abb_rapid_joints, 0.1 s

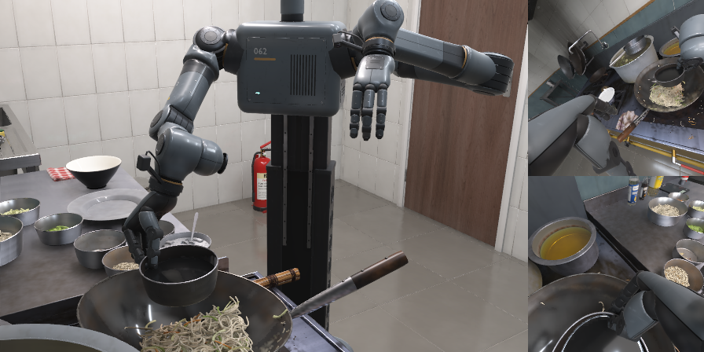R joints 47 16 -37 69 17 -90 153, 723 -128 169, 53 34 -78, -16 -86 -48, 0, tips 15 34 123, 23 46 123, 6 51 126, -13 48 121. L joints 23 80 -7 143 65 -88 59, 481 237 398, 0 0 -100, -100 0 0, 96, tips 17 13 122, 29 -106 123, 6 -107 125, -18 -107 121. Torso joints 792. Camera 1516 314 636, -91 -25 -32, -26 97 -1
T_ROB_R: MoveAbsJ [46.8,16.3,-37.1,68.6,17.1,-90.4,153.3], vmax, fine, tool0;
T_ROB_R: g_MoveTo 0.0;
T_ROB_R: Set_thumb [14.6,33.6,122.7];
T_ROB_R: Set_index [23.4,46.0,123.3];
T_ROB_R: Set_middle [5.6,50.7,125.7];
T_ROB_R: Set_ring [-12.7,48.4,120.7];
T_ROB_L: MoveAbsJ [23.2,79.5,-6.7,142.5,64.8,-87.7,59.0], vmax, fine, tool0;
T_ROB_L: g_MoveTo 96.0;
T_ROB_L: Set_thumb [16.9,12.6,122.0];
T_ROB_L: Set_index [29.1,-106.0,123.5];
T_ROB_L: Set_middle [5.6,-106.9,124.6];
T_ROB_L: Set_ring [-18.0,-107.0,121.0];
Set_torso [792.0];

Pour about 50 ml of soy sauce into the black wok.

T_ROB_R: MoveAbsJ [46.4,16.6,-36.7,69.5,17.3,-90.5,153.4], vmax, fine, tool0;
T_ROB_R: Set_thumb [21.3,67.1,106.6];
T_ROB_R: Set_index [21.5,27.7,113.0];
T_ROB_R: Set_middle [5.6,37.4,118.4];
T_ROB_R: Set_ring [-12.7,44.3,118.7];
T_ROB_L: MoveAbsJ [22.9,79.6,-6.4,142.7,64.9,-87.7,59.0], vmax, fine, tool0;
